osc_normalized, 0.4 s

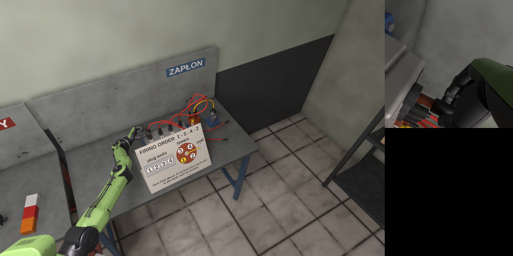R 111 -910 149, -86 -51 -7, 51 -86 7, 15, tips 15 30 124, 22 59 125, 4 60 125, -10 43 56. Base. Camera -439 25 1348, 17 -64 -75, -97 -25 -1

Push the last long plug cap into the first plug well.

[0.003, -0.002, -0.058, 0.004, -0.003, 0.044, 1.00, 0.000, 0.000, 0.000, 0.000, 0.000, 0.000, 0.000, 0.000, 0.000, 0.000, 0.000, 0.000, 0.000, 0.000, 0.000]
